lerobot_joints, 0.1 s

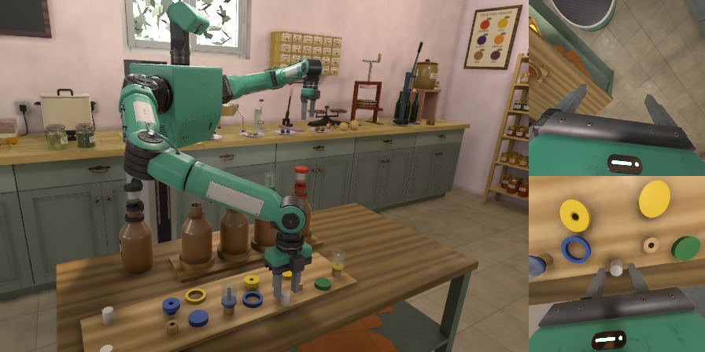R joints 69 45 -86 62 -98 73 -129, 692 -434 48, 0 0 -100, 56 83 0, 43. L joints 115 74 -100 119 103 -99 45, 462 384 381, 0 0 -100, 0 100 0, 110. Torso joints 674. Base. Camera 929 -1141 578, -38 87 -30, 91 41 4
{"right_j1.pos": 68.6, "right_j2.pos": 45.4, "right_j3.pos": -85.6, "right_j4.pos": 62.2, "right_j5.pos": -98.4, "right_j6.pos": 73.1, "right_j7.pos": -128.7, "right_grip.pos": 39, "left_j1.pos": 115.2, "left_j2.pos": 74.1, "left_j3.pos": -99.6, "left_j4.pos": 118.9, "left_j5.pos": 103.1, "left_j6.pos": -99.4, "left_j7.pos": 45.3, "left_grip.pos": 100, "t1.pos": 674.1, "forward.pos": 0.0, "left.pos": 0.0, "turn_left.pos": 0.0}

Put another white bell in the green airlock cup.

{"right_j1.pos": 68.6, "right_j2.pos": 45.5, "right_j3.pos": -85.6, "right_j4.pos": 62.2, "right_j5.pos": -98.4, "right_j6.pos": 73.1, "right_j7.pos": -128.7, "right_grip.pos": 15, "left_j1.pos": 115.2, "left_j2.pos": 74.1, "left_j3.pos": -99.6, "left_j4.pos": 118.9, "left_j5.pos": 103.1, "left_j6.pos": -99.3, "left_j7.pos": 45.3, "left_grip.pos": 100, "t1.pos": 674.2, "forward.pos": 0.0, "left.pos": 0.0, "turn_left.pos": 0.0}
